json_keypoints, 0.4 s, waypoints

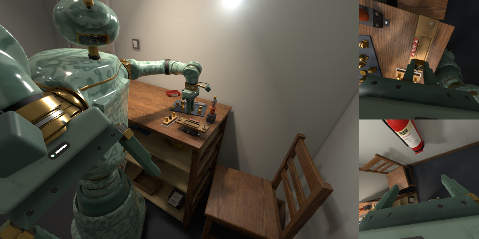R 327 -454 327, 58 -4 -81, -44 -85 -27, 110. L 449 218 137, 3 1 -100, -46 -89 -2, 21. Base. Camera 390 -574 532, 1 86 -50, 100 3 6
{"right": {"points": [257.9, -449.6, 424.8, 356.1, -398.9, 344.8, 298.5, -509.9, 309.3]}, "left": {"points": [445.0, 217.0, 257.4, 439.4, 199.3, 137.1, 458.4, 236.0, 137.9]}, "base": [0.0, 0.0, 0.000]}

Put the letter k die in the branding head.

{"right": {"points": [257.7, -448.7, 425.2, 355.9, -397.9, 345.3, 298.4, -508.9, 309.7]}, "left": {"points": [446.7, 211.9, 237.5, 441.1, 203.8, 117.5, 451.1, 221.4, 117.6]}}
